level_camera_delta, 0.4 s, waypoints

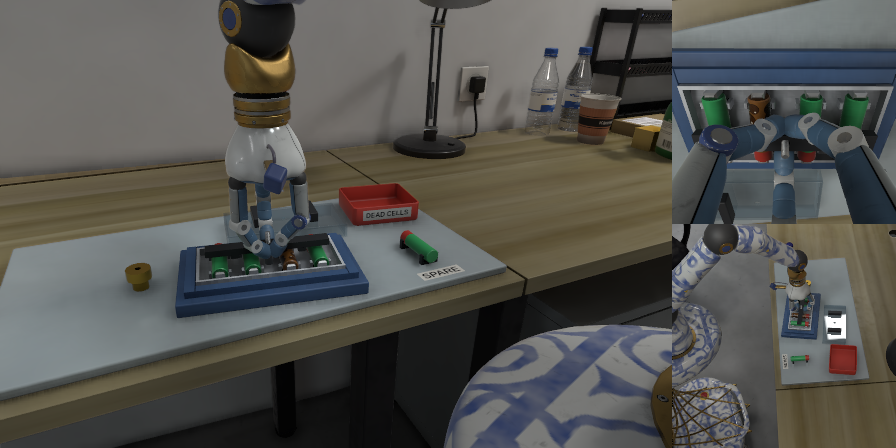R -77 263 519, 0 100 1, -96 0 28, 9, tips 0 -6 146, 5 4 146, -22 13 146. Base. Camera 326, 0 41 91, 100 -1 0

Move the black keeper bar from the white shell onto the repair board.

R493460494500500500491t500510495i487492491m512493495 B500500500
